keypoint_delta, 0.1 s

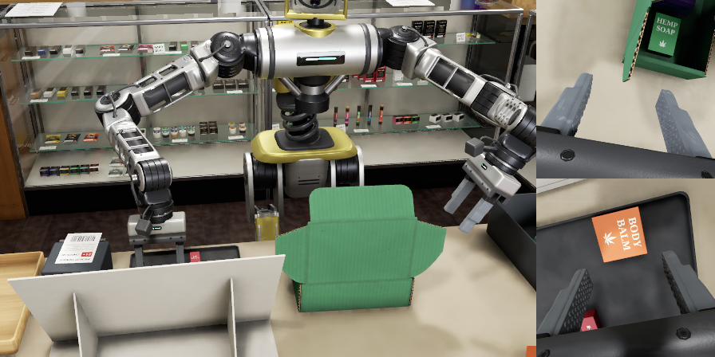R -216 745 989, 3 98 -18, -99 0 -13, 66. L 367 600 975, -50 87 -6, -12 0 99, 60. Base. Camera 818, 0 47 88, 100 0 0

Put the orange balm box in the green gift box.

R502510487 B500500500
